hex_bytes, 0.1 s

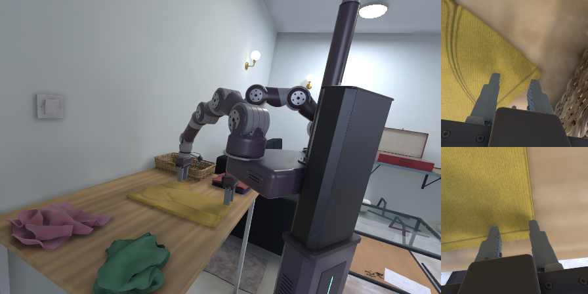R 102 436 936, -1 100 0, 36 0 93, 40. L -152 430 1123, 0 100 0, 36 0 93, 40. Base. Camera 463, 3 19 98, 99 -14 0

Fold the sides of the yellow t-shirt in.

80380B83880080080093E8077FE842800800800934800800800
